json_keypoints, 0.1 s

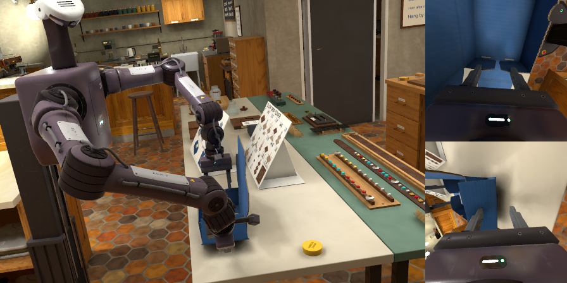R 471 -218 70, 6 68 -73, 5 -73 -68, 59. L 476 103 88, 1 0 -100, -100 0 -1, 66. Base. Camera 450 -1228 687, 2 95 -30, 99 -5 -11
{"right": {"points": [464.4, -299.7, 157.6, 469.6, -188.9, 97.0, 473.3, -247.1, 43.0]}, "left": {"points": [475.5, 103.0, 207.6, 433.4, 103.0, 87.3, 519.4, 103.3, 87.9]}, "base": [0.0, 0.0, 0.000]}

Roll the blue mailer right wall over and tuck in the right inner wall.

{"right": {"points": [465.0, -275.6, 157.3, 469.3, -163.1, 99.9, 473.0, -219.8, 44.1]}, "left": {"points": [474.3, 104.8, 196.8, 430.8, 104.6, 76.8, 517.6, 105.1, 76.7]}, "base": [0.0, -0.1, 0.000]}
